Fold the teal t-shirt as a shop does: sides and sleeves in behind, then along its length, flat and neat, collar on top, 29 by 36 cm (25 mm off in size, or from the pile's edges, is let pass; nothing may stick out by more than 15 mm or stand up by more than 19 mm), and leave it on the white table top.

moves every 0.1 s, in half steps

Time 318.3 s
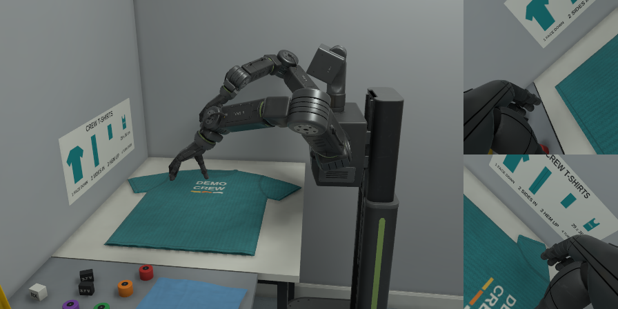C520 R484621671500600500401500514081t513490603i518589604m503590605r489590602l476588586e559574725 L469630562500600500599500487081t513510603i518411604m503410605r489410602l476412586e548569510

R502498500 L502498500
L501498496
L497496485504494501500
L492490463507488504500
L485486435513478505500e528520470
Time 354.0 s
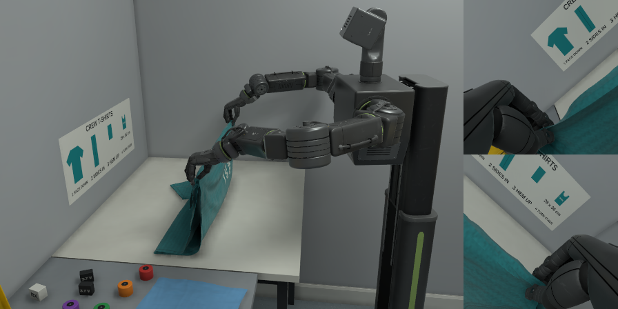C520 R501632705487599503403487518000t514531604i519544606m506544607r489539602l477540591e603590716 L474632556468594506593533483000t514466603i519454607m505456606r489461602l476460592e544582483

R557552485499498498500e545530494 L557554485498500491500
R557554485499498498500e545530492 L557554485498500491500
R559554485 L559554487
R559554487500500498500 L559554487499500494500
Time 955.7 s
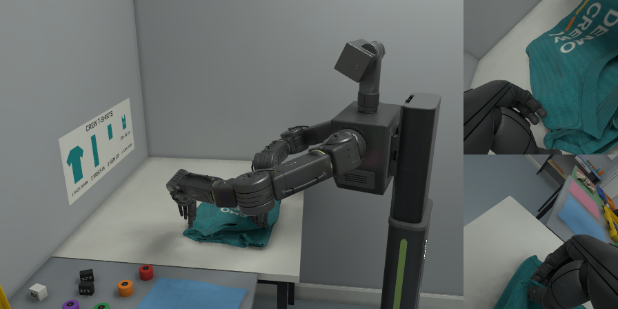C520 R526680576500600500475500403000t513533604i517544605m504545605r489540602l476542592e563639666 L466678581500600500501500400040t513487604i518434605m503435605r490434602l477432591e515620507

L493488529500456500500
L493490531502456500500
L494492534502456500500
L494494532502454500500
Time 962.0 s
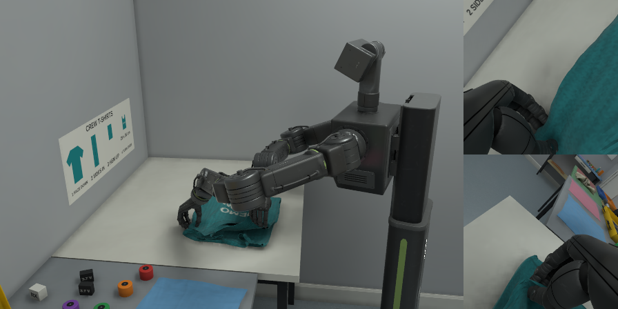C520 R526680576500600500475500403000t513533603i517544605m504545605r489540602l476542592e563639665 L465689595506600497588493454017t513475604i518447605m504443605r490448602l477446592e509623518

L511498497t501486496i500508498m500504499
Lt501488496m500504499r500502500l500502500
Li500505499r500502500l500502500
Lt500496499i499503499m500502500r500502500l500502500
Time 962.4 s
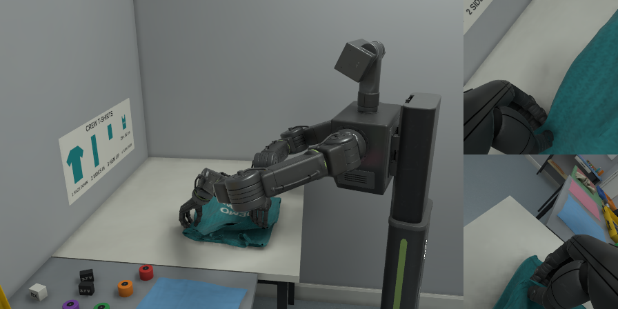C520 R526680576500600500475500403000t513533603i517544605m504545605r489540602l476542592e563639665 L466689595507600497588492454005t514466602i518451604m504447604r490451603l476449592e510623517

Lt500499500r500502500l500502500
Lt500501501i500501500m500501500
Lt500502501r500502500l500501500
Lt499503501i500500501
Ll500501500
Lt499502501
Lr500501499
Lt500501501m500500501l501501500
Lr500501500
Lt500501500r500501500l500501500
Lm500501500r500502500l500501500
Ll500501500
hold
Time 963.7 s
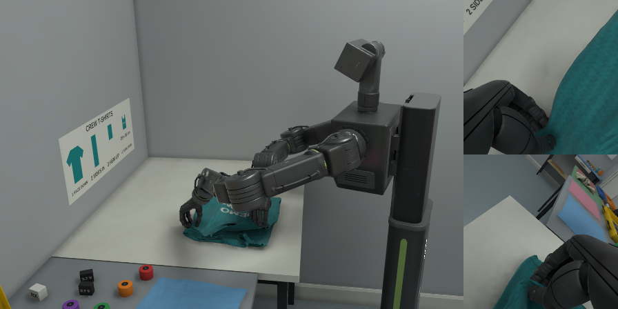C520 R526680576500600500475500403000t513533603i517544605m504545605r489540602l476542592e563639665 L466689595507600497588492454010t513472604i517451605m504448605r490455602l477453591e510623517

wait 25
L504500501501500502500t500496499i500503499m500501499
Lt501491498i500505498m500503499
L504500499503500505500t501486496i500508498m500504499
L504500499503500505500i500507498
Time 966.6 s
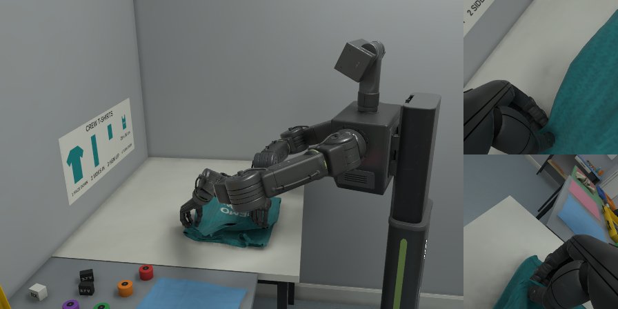C520 R526680576500600500475500403000t513533603i517544605m504545605r489540602l476542592e563639665 L466689595506600497589493454005t513468603i517453605m504450605r490455602l477453591e510623517

L504500499503500505500m500503499l500501500
L502500500503500505500t501489496i500508497m500504499r500501500l500502500
L502502500503500505500
Lr500502500
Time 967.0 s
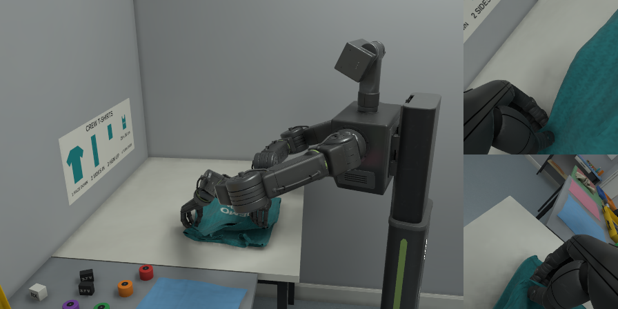C520 R526680576500600500475500403000t513533603i517544605m504545605r489540602l476542592e563639665 L466689595503600499589497454003t514467603i518453605m503451605r490455602l477455592e510623516

Li499508497
L504500501t500488496
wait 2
Lm500504498l500501500
Li499509497r500501500
hold
R502498500 L502498500
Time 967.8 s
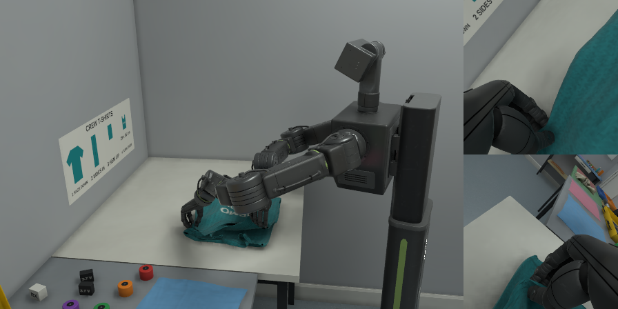C520 R526680576500600500475500403000t513533603i517544605m504545605r489540602l476542592e563639665 L466689595502600499589498454002t514467604i518453605m503451605r489457602l477456591e511624516

R502496500 L502492500
R503494503 L501484502500500502500
R503490503 L501476502
R505488505 L501466504
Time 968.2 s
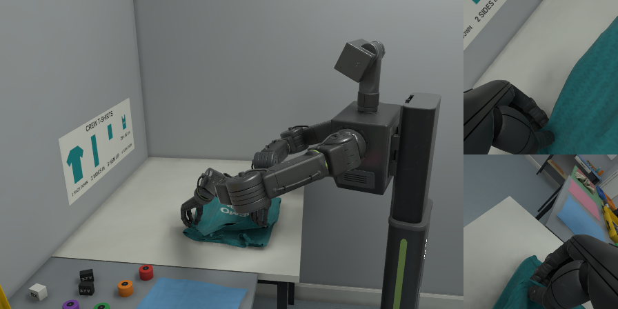C520 R526679576500600500475500403000t513533603i517544605m504545605r489540602l476542592e563639666 L466688595502600499589498454002t514467604i517453606m503451605r489457602l477456591e511623515

R504486507 L501458506501500502500
R504486507 L501454506
R504486507 L501456504
R505488505 L501464504e499484498
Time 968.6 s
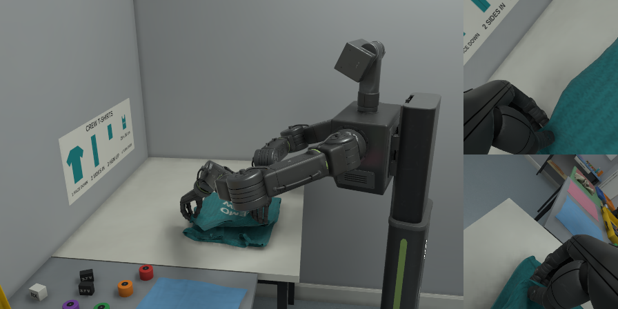C520 R526677578500600500475500403000t513533603i517544605m504545605r489540602l476542592e563638667 L466680596501600500589499454002t514467604i517453606m503451605r489457602l477456591e511621515

R503490503 L501470502e499484498
R503494503 L503480503
hold
hold
